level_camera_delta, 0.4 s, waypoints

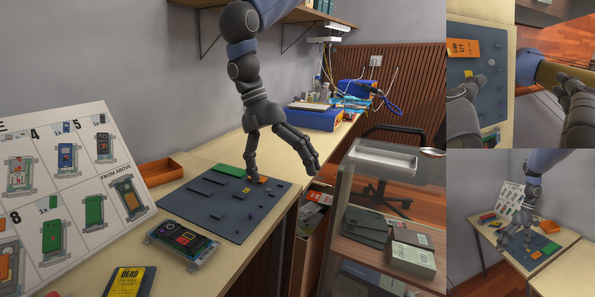R 137 278 548, 34 91 -24, 74 -42 -53, 137, tips 0 -80 177, 15 79 179, -15 79 179. Camera 1150, -1 37 93, 100 2 0

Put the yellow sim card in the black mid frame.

R494502504502499503472t500511500i500481500m500481500
